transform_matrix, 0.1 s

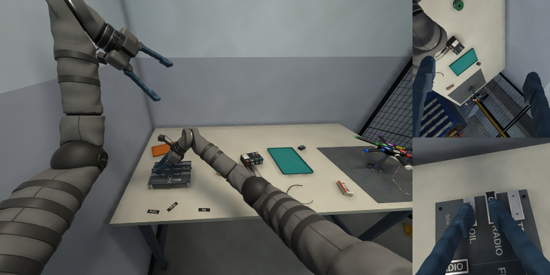R 656 122 65, 10 68 -72, 99 -13 1, 21. L 659 34 481, 34 -65 -68, 63 -39 68, 124. Camera 107 -17 596, 82 -16 -56, -19 -98 0
right matrix: 0.089 0.991 0.102 0.656 0.718 -0.135 0.683 0.122 0.691 0.013 -0.723 0.065; gripper: 0.021
left matrix: 0.702 0.626 0.340 0.659 0.658 -0.386 -0.647 0.034 -0.273 0.678 -0.683 0.481; gripper: 0.124

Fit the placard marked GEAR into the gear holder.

right matrix: 0.088 0.991 0.102 0.656 0.718 -0.135 0.683 0.123 0.691 0.013 -0.723 0.058
